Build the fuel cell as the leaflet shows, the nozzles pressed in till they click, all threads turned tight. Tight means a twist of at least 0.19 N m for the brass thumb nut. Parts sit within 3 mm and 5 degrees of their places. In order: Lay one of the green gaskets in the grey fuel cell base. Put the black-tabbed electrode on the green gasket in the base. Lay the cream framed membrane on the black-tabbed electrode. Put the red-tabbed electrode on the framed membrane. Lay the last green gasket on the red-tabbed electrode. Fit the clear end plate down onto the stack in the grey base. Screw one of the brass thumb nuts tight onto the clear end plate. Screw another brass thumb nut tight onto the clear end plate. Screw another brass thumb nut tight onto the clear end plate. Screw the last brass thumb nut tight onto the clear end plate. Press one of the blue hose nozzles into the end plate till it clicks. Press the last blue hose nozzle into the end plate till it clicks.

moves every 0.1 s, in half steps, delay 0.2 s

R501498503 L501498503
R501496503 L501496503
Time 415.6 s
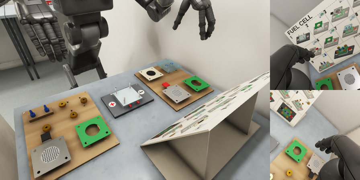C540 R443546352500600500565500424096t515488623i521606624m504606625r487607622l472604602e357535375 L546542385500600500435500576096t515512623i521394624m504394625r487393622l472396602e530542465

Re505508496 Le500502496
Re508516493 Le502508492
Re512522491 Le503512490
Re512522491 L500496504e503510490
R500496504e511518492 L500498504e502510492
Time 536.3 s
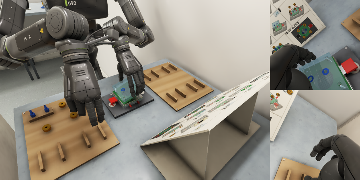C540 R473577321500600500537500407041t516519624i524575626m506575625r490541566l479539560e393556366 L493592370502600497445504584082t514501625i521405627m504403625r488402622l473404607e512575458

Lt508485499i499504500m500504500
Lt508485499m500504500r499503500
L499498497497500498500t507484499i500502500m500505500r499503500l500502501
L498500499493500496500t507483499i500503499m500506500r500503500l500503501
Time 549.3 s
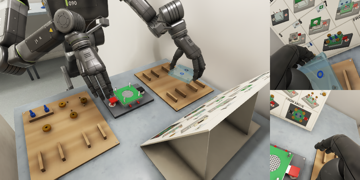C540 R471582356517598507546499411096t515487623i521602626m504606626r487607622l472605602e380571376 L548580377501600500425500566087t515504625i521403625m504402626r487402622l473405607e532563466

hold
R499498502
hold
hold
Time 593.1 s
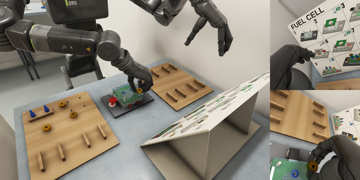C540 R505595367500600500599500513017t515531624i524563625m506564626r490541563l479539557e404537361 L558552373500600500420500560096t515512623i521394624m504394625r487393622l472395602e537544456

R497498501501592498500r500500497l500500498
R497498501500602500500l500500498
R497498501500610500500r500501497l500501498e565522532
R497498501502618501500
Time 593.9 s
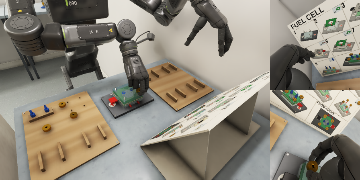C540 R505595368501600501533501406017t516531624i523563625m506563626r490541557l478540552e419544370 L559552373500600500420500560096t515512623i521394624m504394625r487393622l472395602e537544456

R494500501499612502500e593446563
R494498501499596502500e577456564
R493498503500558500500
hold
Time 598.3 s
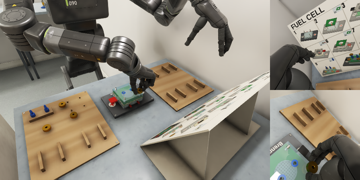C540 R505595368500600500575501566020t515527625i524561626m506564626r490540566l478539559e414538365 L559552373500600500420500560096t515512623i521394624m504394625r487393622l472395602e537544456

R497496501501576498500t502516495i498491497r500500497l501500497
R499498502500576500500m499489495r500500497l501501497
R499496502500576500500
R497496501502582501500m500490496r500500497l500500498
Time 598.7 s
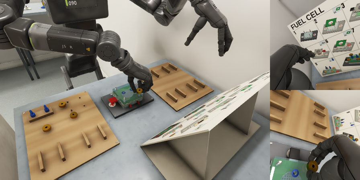C540 R504595368500600500599500516017t515531624i524562625m506564626r490540563l479539556e404534360 L558552373500600500420500560096t515512623i521394624m504394625r487393622l472395602e537544456

R497496501501592498500l500500498
R497496501500600500500r499501497
R497496501500608500500
R497498498500614500500l500501499
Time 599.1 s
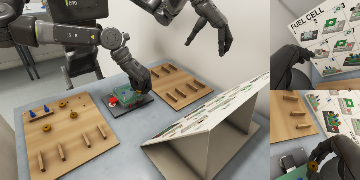C540 R505595368500600500592500461017t515531624i524562625m506564626r491540559l479539553e405535361 L559552373500600500420500560096t515512623i521394624m504394625r487393622l472395602e537544456

R496498499500620500500
R496498499499620502500t500515495r500501499l500501499e594518561
R496498499501618503500e596504565
R494498501501618503500e597482568
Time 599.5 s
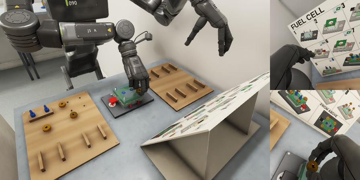C540 R505595368501600501539500408017t516531624i524562625m506563625r490541558l479540552e418541368 L559552373500600500420500560096t515512623i521394624m504394625r487393622l472395602e537544456

R493498503501614503500r500501499l500501499e590470570
R494496501499606502500
R493498503500570500500e555486554
R493498503500530500500
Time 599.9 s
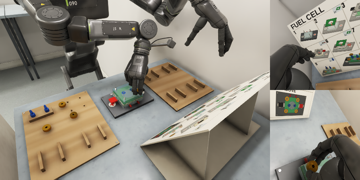C540 R505595367500600500461500408017t516531624i524562625m506563625r490542557l478541551e437539381 L559552373500600500420500560096t515512623i521394624m504394625r487393622l472395602e537544456

hold
hold
hold
R493498503502490501500t499509498i499496499m500496499
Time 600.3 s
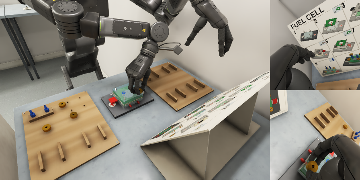C540 R505595367500600499434500425017t516530624i524562625m506562625r490542556l478542551e443537388 L559552373500600500420500560096t515512623i521394624m504394625r487393622l472395602e537544456

R493498503502474501500t500501500i500499500m500499500
R494498501501438498500t500499500i500501500m500501500
R494498501501404498500t499499500i500501500m500502500
R496498502501384498500t499498500i500502500m500502500e421482420
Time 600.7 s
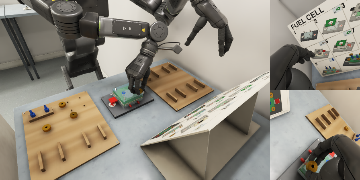C540 R505595367500600500439500421018t517529625i524563625m506563626r490542556l478542551e442537386 L559552373500600500420500560096t515512623i521394624m504394625r487393622l472395602e537544456

R497498501500382500500t499498500i500502500m500503500
R499498502500382500500t499498499i500502499
R499498502501382498500m500502500e415476443
R496496502501382498500t499499500i500502500m500502500r500498503l500499501
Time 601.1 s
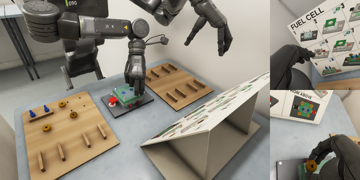C540 R505595367500600500507500400023t517527625i524566626m506565626r490542556l478542551e427534372 L558552373500600500420500560096t515512623i521394624m504394625r487393622l472395602e537544456

R496496502499384497500r500498506l501498505
R497496501499394497500r500499505l500498504e440474471
R498496499501406498500r500500503l501499506e465462481
R498496499501418498500r500500502
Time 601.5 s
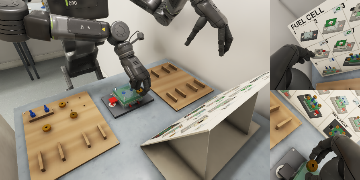C540 R504596368499600500577501436028t516525624i524568625m506568626r490540559l478541552e411530362 L559552373500600500420500560096t515512623i521394624m504394625r487393622l472395602e537544456

R500496500501426498500r500500502l501500503
R500496500501432498500r500500502
R500496500501434498500r500500502l500500501
R500498500501432498500r500500502
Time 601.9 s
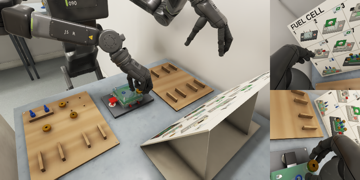C540 R504596368499600500600501490028t516525624i524568625m506568626r490540563l479539558e406525359 L558552373500600500420500560096t515512623i521394624m504394625r487393622l472395602e537544456

R500498500498428499500e519556518
R499498502498424499500e533562527
R496498502498418499500e556556535
R497500501500408500500
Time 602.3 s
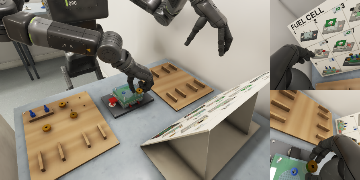C540 R505595367500600500593500536028t516525624i524568625m506568626r490540565l479539559e407531361 L558551373500600500420500560096t515512623i521394624m504394625r487393622l472395602e537544456

R498500503500412500500l500500501
R498496506501444498500
hold
hold
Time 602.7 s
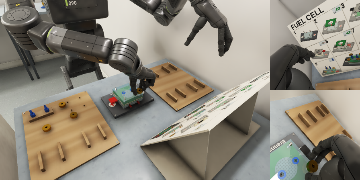C540 R505596367500600500557500582028t516525624i524568625m506568626r490540566l479539559e421538369 L558552373500600500420500560096t515512623i521394624m504394625r487393622l472395602e537544456

R494498498
Rt499501500i500499500m501498500
Rt499505500i500495500m501494500
R499498502500502500500
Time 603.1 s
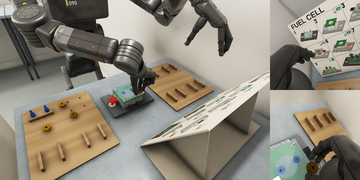C540 R505595368500600501549499587028t516525624i524568625m506568626r490540566l479539560e424537370 L558552373500600500420500560096t515512623i521394624m504394625r487393622l472395602e537544456

R499498502500508500500t500505500i500495500m500494500
R497498501500516500500t500500499i500495500m500500499
R496498499500542500500i500495500
R496498499500574500500t500503500i500499500m499496499
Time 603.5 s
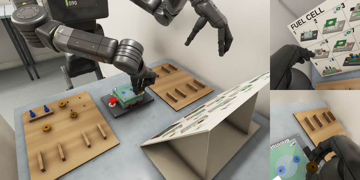C540 R505595368500600500551500586020t515528625i524563625m507564626r490540566l479539560e424538370 L559552373500600500420500560096t515512623i521394624m504394625r487393622l472395602e537544456

R496498499500592500500t501511498i499498498m499493498r500500499l500500499e415496457
R496496499498588499500t502517496i498494498m499490497r500500497l501500497
R497498501500580500500t502518495i498492497m500489496
R497498501500576500500i498491497r500500497l501500497
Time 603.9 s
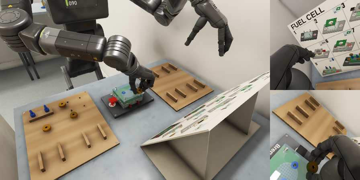C540 R505595368500600500582500557019t514529624i524561625m506564626r490540565l479539560e411539364 L558552373500600500420500560096t515512623i521394624m504394625r487393622l472395602e537544456

R497498501500574500500t502516495r500500497l500500498e481488492
R497498501500576500500l500500498
R497498501500580500500m499488495r500500497l500500498
R496498499500586500500
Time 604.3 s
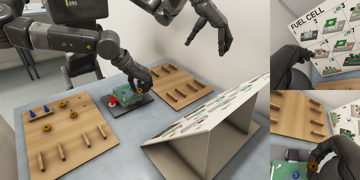C540 R505595368499600500600501507017t515531624i524561625m507564626r490540562l479539556e404534360 L559552373499600500420500560096t515512623i521394624m504394625r487393622l472395602e537544456

R496498499500596500500r500501497l500501498
R496498499500606500500
R496498499499614502500e572522536
R496498499499618502500t501515495i498490497r499501499l500501498
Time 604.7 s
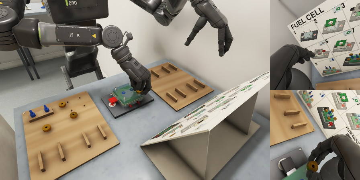C540 R505595368500600501587500450017t515531624i524562625m506564626r490540559l479540554e406537362 L559552373500600500420500560096t515512623i521394624m504394625r487393622l472395602e537544456

R496498499499620502500
R496498499501620503500e595514566
R494500501501618503500t500516495m500490496r500501499e598484566
R493500503501616503500e597462568
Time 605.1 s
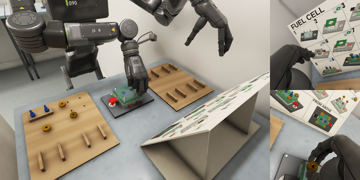C540 R505595367501600500526500403017t516530624i524561625m506562626r490542557l478541552e421542370 L559552373500600500420500560096t515512623i521394624m504394625r487393622l472395602e537544456

R493498503501610503500e589462572
R493498503502584501500e568470560
R493498503500542500500
hold
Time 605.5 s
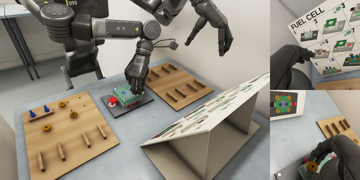C540 R505595367501600500449500414017t516530624i524561625m506562625r490542556l478541551e439537383 L559552373500600500420500560096t515512623i521394624m504394625r487393622l472395602e537544456

hold
R493498503502498501500t498517495i498492497m500491496
hold
hold
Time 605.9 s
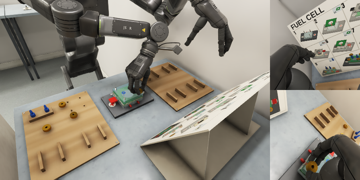C540 R505595367501600499433500425017t516530624i524561625m506562625r490542556l478541551e443535387 L558552373500600500420500560096t515512623i521394624m504394625r487393622l472395602e537544456

R495498504502490501500t498512497i499494499m500494498
R495498504500474500500t500504499i500498499m500498499
R496498502500438500500t500499500i500501500m500501500
R496498502500404500500t499499500m500501500
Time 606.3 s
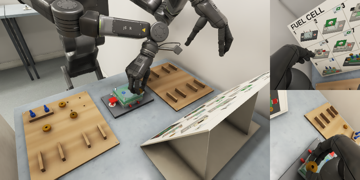C540 R505595367500600500435500424017t516530624i524561625m506562625r490542556l478541551e443535387 L559552373500600500420500560096t515512623i521394624m504394625r487393622l472395602e537544456

R496498502500384500500t499498500i500501500m500502500e418482421
R496498502501380498500t499498500i500502500m500502500
R499498502500382500500t499496500i500503500m500504500e412472434
R499498502500382500500t500498500m500503500
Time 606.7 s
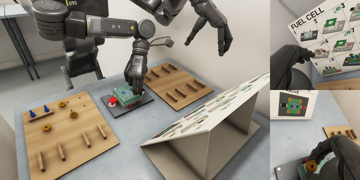C540 R505595367500600499486499401022t517527625i524564626m506564626r490542556l478541551e432534375 L558551373500600500420500560096t515512623i521394624m504394625r487393622l472395602e537544456

R499496502500382500500i499502500m500503500r500500501l500500501e417474451
R496496502501386498500t500501500i500501500r500500503l500500503
R497496501501398498500t499501500r500499503l500499503e446472473
R497498498501408498500r500498507l501498505e462464482
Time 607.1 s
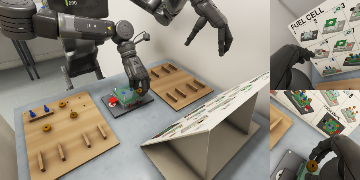C540 R505596368499600500563500422028t516525625i524567626m506568626r490542556l478541551e415529363 L559552373500600500420500560096t515512623i521394624m504394625r487393622l472395602e537544456

R498496499501418498500
R500496500501428498500l501499504
R501496498501434498500l500500502
R499496497501436498500
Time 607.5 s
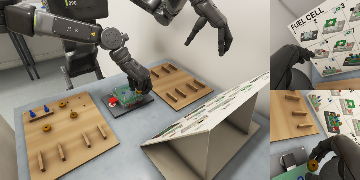C540 R504596368499600500599501484028t515526625i524568626m506569626r490540564l479539557e406523359 L558552373500600500420500560096t515512623i521394624m504394625r487393622l472395602e537544456

R498496499498434499500r500500501l500500501
R499496502498428499500e513570516
R499498502499424497500r500500501e528582526
R497500501501416498500r500500501e551572539
